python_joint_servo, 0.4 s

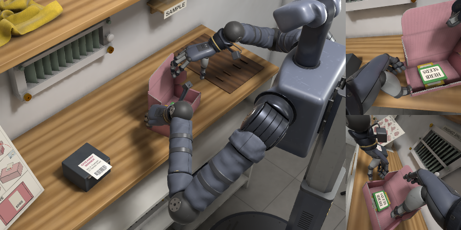R joints 42 40 -43 136 45 -74 26, 443 -53 1072, 22 19 -96, 67 68 28, 96, tips 15 -9 124, 21 103 125, 4 102 125, -13 103 122, -28 102 104. L joints 25 39 -44 128 24 -75 78, 461 80 952, 3 -47 -88, -99 -14 4, 47, tips 15 -16 124, 21 -78 125, 4 -78 125, -13 -78 122, -27 -80 109. Torso joints 757. Base. Camera -165 1223 2268, 33 -63 -70, -87 -50 5
right.servo_j([0.740, 0.691, -0.758, 2.368, 0.785, -1.295, 0.455])
right.gripper.move(0.096)
right.move_thumb(0.015, -0.009, 0.124)
right.move_index(0.021, 0.103, 0.125)
right.move_middle(0.004, 0.102, 0.125)
right.move_ring(-0.013, 0.103, 0.122)
right.move_little(-0.028, 0.102, 0.104)
left.servo_j([0.431, 0.678, -0.774, 2.238, 0.419, -1.309, 1.356])
left.gripper.move(0.047)
left.move_thumb(0.015, -0.016, 0.124)
left.move_index(0.021, -0.078, 0.125)
left.move_middle(0.004, -0.078, 0.125)
left.move_ring(-0.013, -0.078, 0.122)
left.move_little(-0.027, -0.080, 0.109)
torso.move(0.757)
base.move(0.000, 0.000, 0.000)

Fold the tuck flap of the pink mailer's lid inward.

right.servo_j([0.826, 0.490, -0.822, 2.392, 0.340, -1.610, 0.804])
right.move_thumb(0.016, -0.009, 0.124)
right.move_little(-0.028, 0.101, 0.104)
left.servo_j([0.429, 0.676, -0.775, 2.240, 0.412, -1.314, 1.361])
left.move_middle(0.004, -0.077, 0.125)
base.move(0.000, 0.000, 0.001)
